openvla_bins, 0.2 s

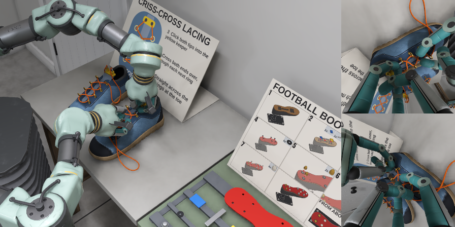R -135 10 1240, 47 -8 88, -52 78 35, 18, tips 0 24 114, 12 6 146, -11 7 147. L -98 -14 1276, -15 57 80, -65 56 -52, 10, tips 0 -28 100, 5 -3 145, -4 -3 145. Base. Camera 1000, 0 -72 -70

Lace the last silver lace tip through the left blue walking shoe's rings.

128 128 128 128 128 128 33 128 128 128 128 128 128 128 128 128 128 127 128 137 135 124 38 128 128 128 128 128 128 128 128 128 128 128 128
